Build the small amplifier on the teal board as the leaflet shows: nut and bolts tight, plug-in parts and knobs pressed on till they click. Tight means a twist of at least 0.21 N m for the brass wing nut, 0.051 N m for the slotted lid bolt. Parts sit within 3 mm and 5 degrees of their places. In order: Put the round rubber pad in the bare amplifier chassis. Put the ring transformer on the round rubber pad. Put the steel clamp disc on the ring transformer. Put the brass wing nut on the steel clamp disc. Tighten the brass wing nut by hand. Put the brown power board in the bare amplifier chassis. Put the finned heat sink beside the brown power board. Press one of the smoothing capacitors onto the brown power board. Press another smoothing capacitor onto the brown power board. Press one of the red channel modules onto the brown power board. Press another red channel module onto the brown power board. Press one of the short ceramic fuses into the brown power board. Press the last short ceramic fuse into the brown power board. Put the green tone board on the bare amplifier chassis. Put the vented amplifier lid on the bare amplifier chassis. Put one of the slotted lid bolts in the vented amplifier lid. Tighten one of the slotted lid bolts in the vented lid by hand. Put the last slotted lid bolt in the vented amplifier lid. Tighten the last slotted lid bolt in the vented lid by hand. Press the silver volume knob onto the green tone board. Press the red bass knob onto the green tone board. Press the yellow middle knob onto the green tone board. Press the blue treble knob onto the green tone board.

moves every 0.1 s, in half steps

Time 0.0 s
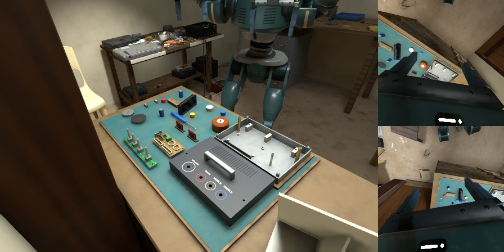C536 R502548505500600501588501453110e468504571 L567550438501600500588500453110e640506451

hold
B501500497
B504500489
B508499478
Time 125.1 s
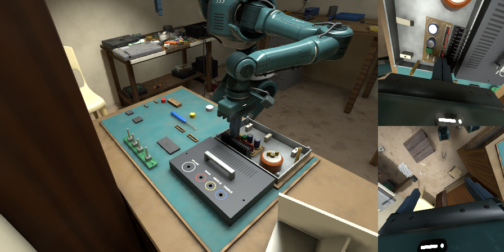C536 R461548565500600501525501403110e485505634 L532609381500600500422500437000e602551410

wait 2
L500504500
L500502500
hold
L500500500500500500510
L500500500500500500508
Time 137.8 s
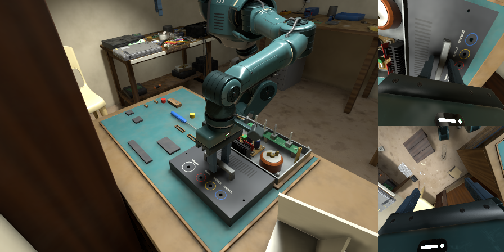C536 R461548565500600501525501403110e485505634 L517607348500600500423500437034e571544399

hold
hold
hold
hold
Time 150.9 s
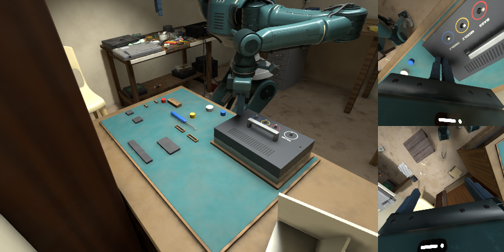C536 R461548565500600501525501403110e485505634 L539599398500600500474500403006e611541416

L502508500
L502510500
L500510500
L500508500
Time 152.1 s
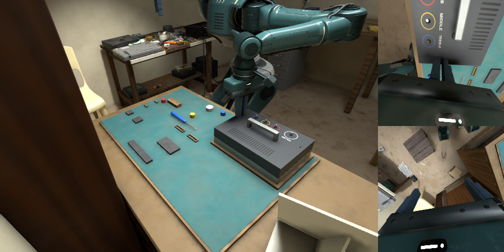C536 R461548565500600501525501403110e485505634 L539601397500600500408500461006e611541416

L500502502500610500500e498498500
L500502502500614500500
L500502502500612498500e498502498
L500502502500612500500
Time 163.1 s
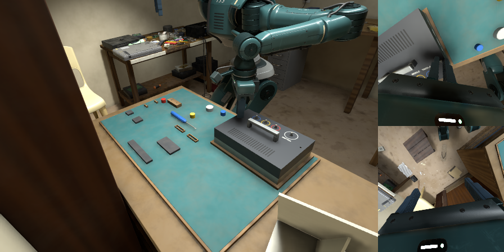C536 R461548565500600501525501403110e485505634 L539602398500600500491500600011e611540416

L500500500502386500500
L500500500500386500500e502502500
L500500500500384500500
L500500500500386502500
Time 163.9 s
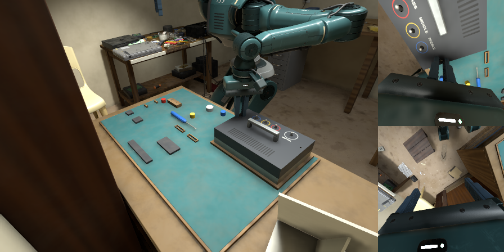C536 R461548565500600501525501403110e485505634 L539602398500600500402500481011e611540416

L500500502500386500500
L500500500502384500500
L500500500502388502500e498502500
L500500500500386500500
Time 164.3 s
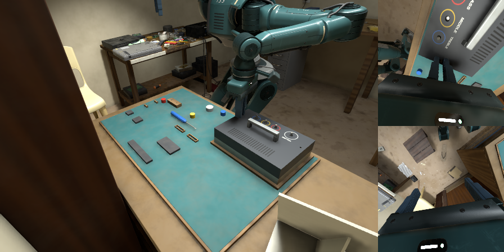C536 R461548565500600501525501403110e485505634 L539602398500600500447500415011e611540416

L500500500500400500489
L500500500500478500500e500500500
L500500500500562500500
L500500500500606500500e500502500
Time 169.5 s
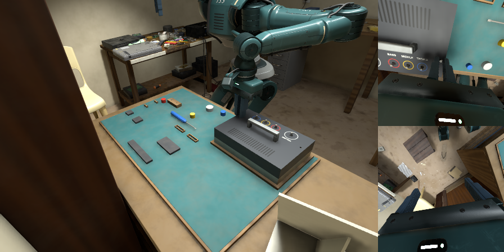C536 R461548565500600501525501403110e485505634 L539602398500600500434500575011e611540416

L500500500500386500500
L500500500500386500500e502506500
L500500500500386500500
L500500500500384500500
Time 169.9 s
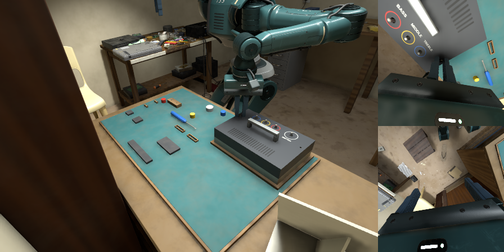C536 R461548565500600501525501403110e485505634 L539602398500600500400500502011e611541416

L500500500500386502500e498502500
L500500500502386502500
L500500500502386502500
L500500500502384500500e496502498
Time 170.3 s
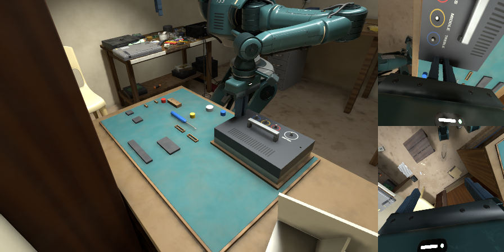C536 R461548565500600501525501403110e485505634 L539602398500600500431500428011e612540416

L500500500502384500500
L500500500500402500489
L500500500500480500500e500500500
L500500502500562500500
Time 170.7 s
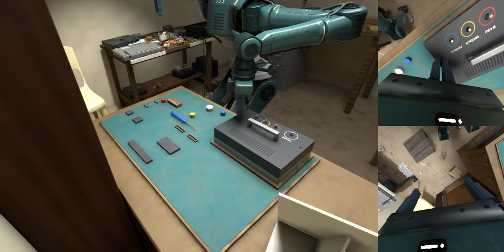C536 R461548565500600501525501403110e485505634 L539602398500600500481500402006e611540416

L500500502500606500500e500504500
L500500502498616498500
L500500502498616498500e496502498
L500500502500616500500
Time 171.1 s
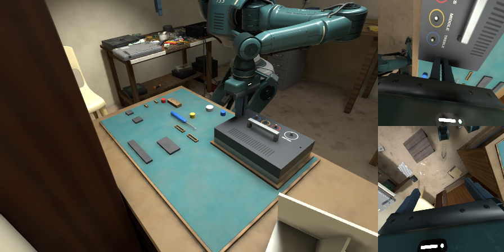C536 R461548565500600501525501403110e485505634 L539602398500600499417500445006e611540416

L500500502500614500500
L500500502500614500500e500500500
L500500502500616498500
L500500502500616498500e498504498
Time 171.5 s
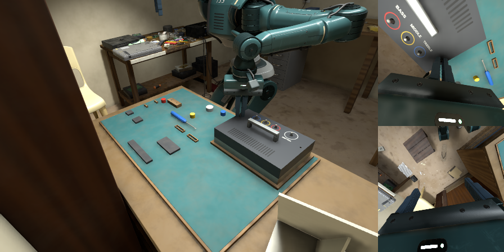C536 R461548565500600501525501403110e485505634 L539602398500600500403500525006e611540416

L500500502500614500500
L500500502500614500500
L500500502500614500500e500504500
L500500502500614500500
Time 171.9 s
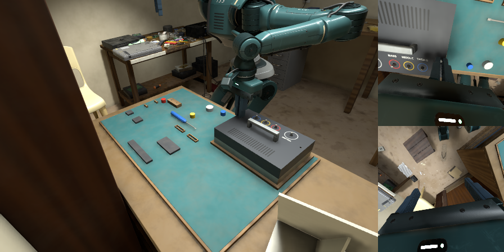C536 R461548565500600501525501403110e485505634 L539602398500600500453500588006e611540416

L500500500500614500500
L500500500500616500500e500500500
L500500500498614500500
L500500500498614500500e498500500
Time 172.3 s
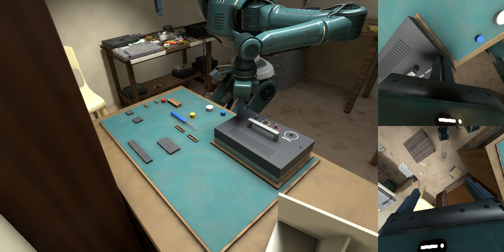C536 R461548565500600501525501403110e485505634 L539602398500600500524500597006e611540416

L500500500498616498500
L500500500500616498500e498504498
L500500500500616500500
L500500500500614500500
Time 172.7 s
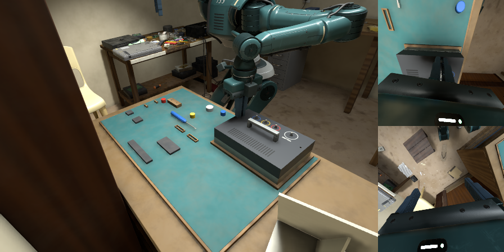C536 R461548565500600501525501403110e485505634 L539602398500600500588500548006e611540416

L500500500498616500500e500502500
L500500500498614498500
L500498500500614500500
L500498500500614500500e500502500
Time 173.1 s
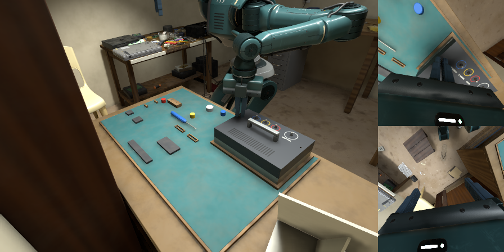C536 R461548565500600501525501403110e485505634 L539602398500600500591500457006e611539416

L500498500498616500500
L500498500498608500500
L500498500498570498500e502498500
L500498500500526498500
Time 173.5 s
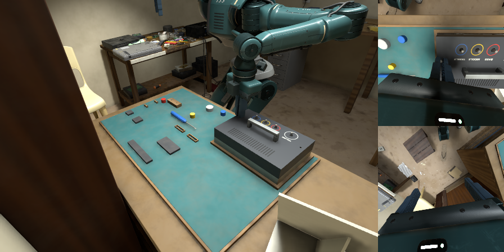C536 R460548565500600501525501403110e485505634 L539602398500600500541500409006e611539416

L500498500500504500500
hold
L500498500500492500510
L500498500500454500505
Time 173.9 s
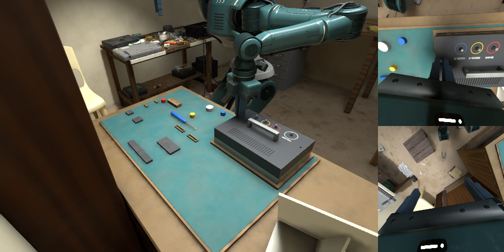C536 R461548565500600501525501403110e485505634 L539602398500600500541500409012e611540416

L500500502500412500500e502506500
L500502502500390500500
L500500500502386502500
L500500500502386502500e498502500
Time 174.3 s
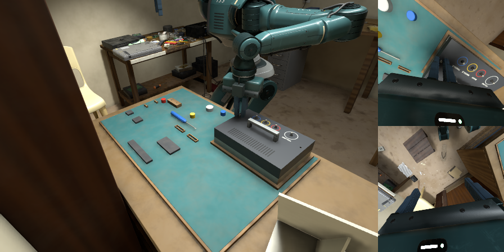C536 R461548565500600501525501403110e485505634 L539602398500600500591500458011e611540416

L502500500500384500500
L500500500500386500500
L500500500500384500500e502504500
L500500500502386502500
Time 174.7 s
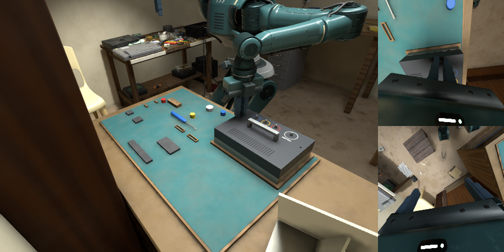C536 R461548565500600501525501403110e485505634 L539602398500600500592500540011e611540416

L500500500502386502500
L500500500500386500500e502500500
L500500500500384500500
L500500500502386500500
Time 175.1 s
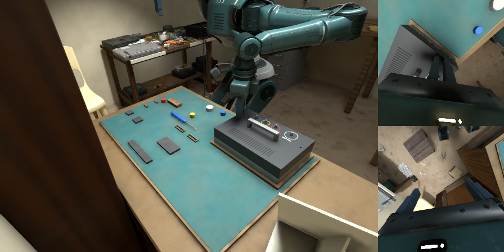C536 R461548565500600501525501403110e485505634 L539602398500600500532500595011e611540416

L500500500502386502500e498500500
L500500500500386500500
L500500500500386500500e502506500
L500500500500386500500
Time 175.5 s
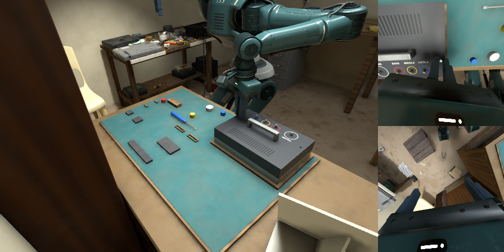C536 R461548565500600501525501403110e485505634 L539602398500600500452500588011e611540416

L500500500500384502500
L500500500500386502500e498504500
L500500500502386500500
L500500500502386500500
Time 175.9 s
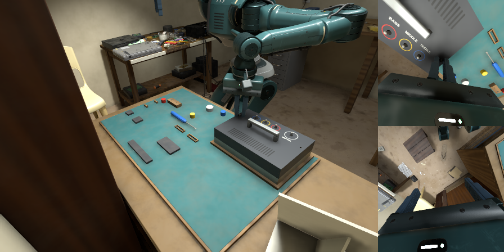C536 R461548565500600501525501403110e485505634 L539602398500600500406500533011e611541416

L500500500500386500500e502502500
L500500500500384500500
L500500500502386500500
L500500500502386502500e498502500
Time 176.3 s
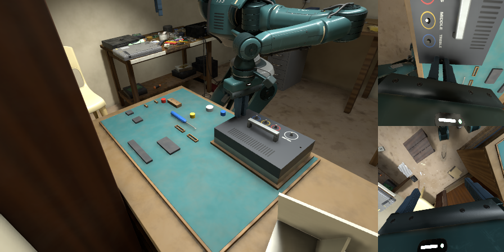C536 R461548565500600501525501403110e485505634 L539602398500600500412500453011e611540416

L500500500500386502500
L500500500500386500500
L500500500502400500489e496502498
L500500500500476500500
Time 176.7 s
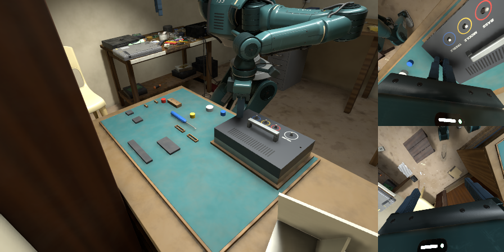C536 R461548565500600501525501403110e485505634 L539602398500600500483500402007e611540416

L500500500500562500500
L500500500500606498500e498500498
L500500500500616498500
L500500500498616500500e504502502
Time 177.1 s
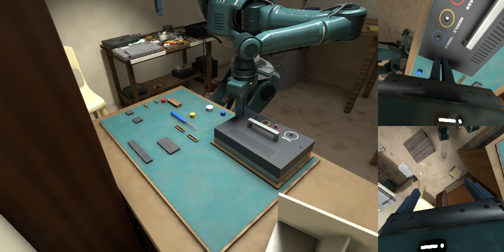C536 R461548565500600501525501403110e485505634 L539602398500600500438500421006e611540416

L500500500498616500500
L500500500498614500500e500504500
L500500500500614500500
L500500500500614500500
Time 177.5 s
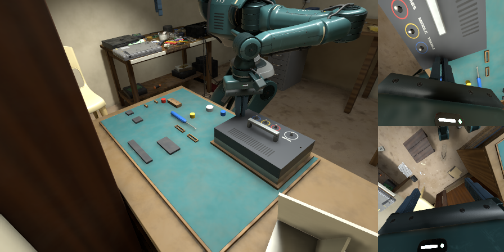C536 R461548565500600501525501403110e485505634 L539602398500600500400500504006e611541416

L500500500498616500500e498500500
L500500500498616500500
L500500500500614500500e500502500
L500500500500614498500
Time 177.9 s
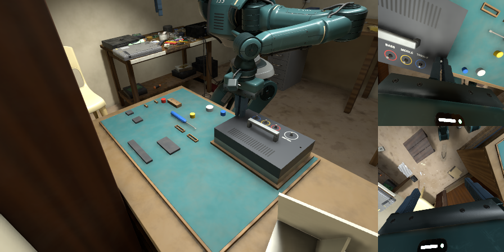C536 R461548565500600501525501403110e485505634 L539602398500600500436500577006e611540416

L500500500498614498500e498502498
L500500500498614500500
L500500500500614500500e500502500
L500500500500614500500
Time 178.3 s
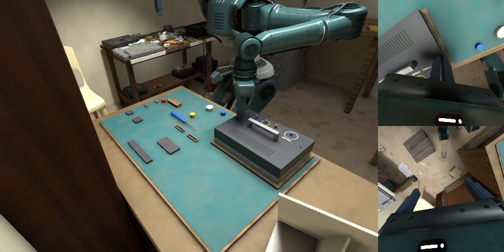C536 R461548565500600501525501403110e485505634 L539602398500600500514500599006e611540416

L500500500500614500500
L500500502498616500500e498504500
L500500502498614500500
L500500502500614498500
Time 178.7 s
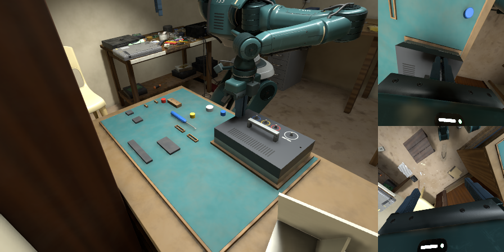C536 R461548565500600501525501403110e485505634 L539602398500600499576500564006e612540416

L500500502500616498500e496496498
L500500502500614498500
L500500502500614500500e498502500
L500500502500614500500
